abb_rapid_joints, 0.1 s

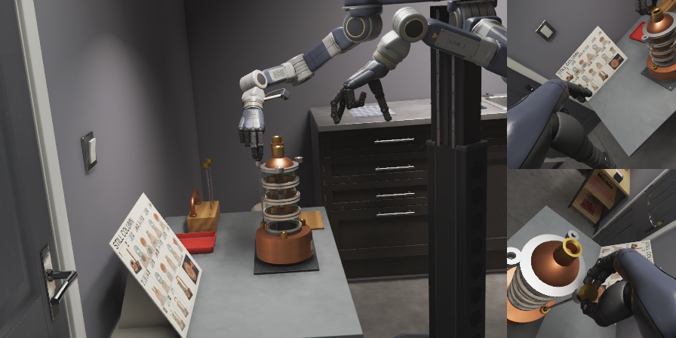R joints 69 62 -92 88 84 -54 -39, 503 -245 331, 4 1 -100, 63 78 3, 19, tips 13 30 123, 23 64 124, 6 64 125, -10 43 56, -22 42 51. L joints 59 71 -67 92 85 -79 -23, 514 229 491, 0 0 -100, -64 77 0, 96, tips 15 12 123, 24 -106 124, 6 -106 125, -10 -41 66, -21 -39 60. Torso joints 809. Base. Camera 1533 1309 753, -53 -81 -24, -83 56 -8
T_ROB_R: MoveAbsJ [69.3,61.5,-92.0,88.2,83.7,-54.1,-39.3], vmax, fine, tool0;
T_ROB_R: g_MoveTo 19.2;
T_ROB_R: Set_thumb [12.9,30.2,123.5];
T_ROB_R: Set_index [23.2,64.4,124.5];
T_ROB_R: Set_middle [6.0,64.3,124.7];
T_ROB_R: Set_ring [-9.9,43.1,56.1];
T_ROB_R: Set_little [-21.9,41.8,50.6];
T_ROB_L: MoveAbsJ [58.8,71.1,-66.6,92.2,85.3,-78.8,-23.2], vmax, fine, tool0;
T_ROB_L: g_MoveTo 96.0;
T_ROB_L: Set_thumb [15.4,12.2,123.0];
T_ROB_L: Set_index [23.9,-106.4,124.1];
T_ROB_L: Set_middle [5.9,-105.9,125.4];
T_ROB_L: Set_ring [-10.3,-40.6,65.9];
T_ROB_L: Set_little [-21.2,-38.9,59.7];
Set_torso [809.2];
Set_base [0.0,0.0,0.0];

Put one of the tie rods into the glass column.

T_ROB_R: MoveAbsJ [72.2,57.2,-92.7,96.2,62.4,-52.7,-10.5], vmax, fine, tool0;
T_ROB_R: g_MoveTo 4.0;
T_ROB_R: Set_thumb [18.3,60.2,110.5];
T_ROB_R: Set_index [20.8,46.8,117.7];
T_ROB_R: Set_middle [5.5,49.3,118.0];
T_ROB_R: Set_ring [-10.1,42.9,55.9];
T_ROB_R: Set_little [-21.5,41.8,50.5];
T_ROB_L: MoveAbsJ [58.8,71.2,-66.5,92.3,85.4,-78.9,-23.1], vmax, fine, tool0;
T_ROB_L: Set_thumb [15.4,12.1,122.4];
T_ROB_L: Set_index [23.9,-106.7,123.7];
T_ROB_L: Set_middle [5.9,-105.7,125.3];
T_ROB_L: Set_ring [-10.4,-40.6,65.3];
T_ROB_L: Set_little [-20.9,-39.2,59.6];
Set_torso [808.2];
